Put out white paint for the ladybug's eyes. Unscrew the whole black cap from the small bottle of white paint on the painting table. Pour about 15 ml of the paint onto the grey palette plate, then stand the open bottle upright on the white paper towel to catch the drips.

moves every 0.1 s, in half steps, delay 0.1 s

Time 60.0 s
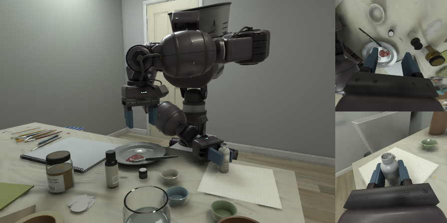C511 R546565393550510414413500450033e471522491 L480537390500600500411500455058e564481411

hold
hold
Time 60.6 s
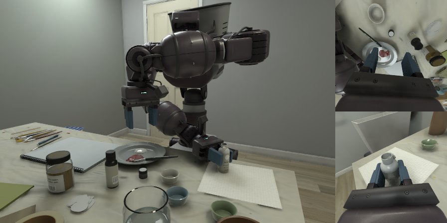C511 R546565392550510414413499450033e471522491 L480537390500600500411500455058e564481411

R500502500
R500500500
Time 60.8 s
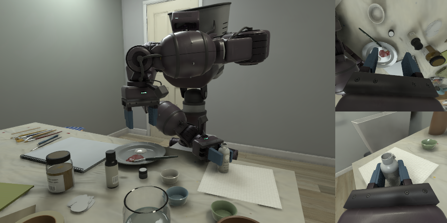C511 R546565392550510414413500450033e471522491 L480538390500600500411500455058e564481411

hold
hold
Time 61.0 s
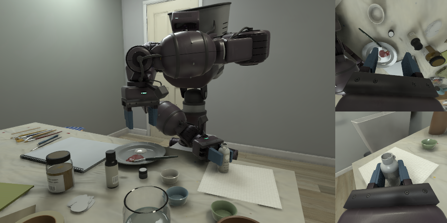C511 R546565392550511414414500450044e471522491 L480537390500600500411500455058e564481411

R498498502
R495496509
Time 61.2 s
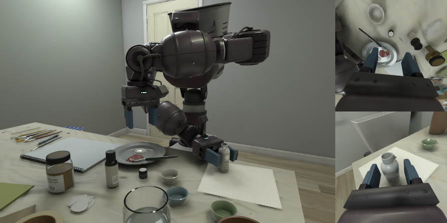C511 R546565393550511414414500450068e470522491 L480537390500600500411500455058e564481411

R489490519
R481482532
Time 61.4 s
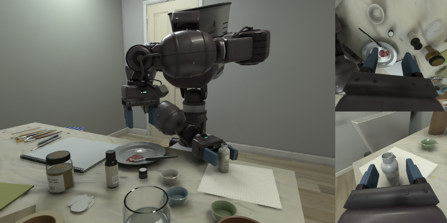C511 R545564394550511414413500450068e467522491 L480537389500600500411500455058e564481411

R476472541
R476464543
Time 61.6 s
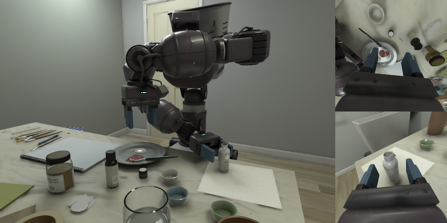C511 R542562398550511414413500450068e460522492 L481537389500600500411500455058e564481411

R478456539
R483450534
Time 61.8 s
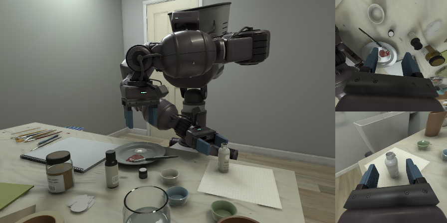C511 R540557403550511414413500450068e453519492 L481537389500600500411500455058e564481411

R486446528
R489442521
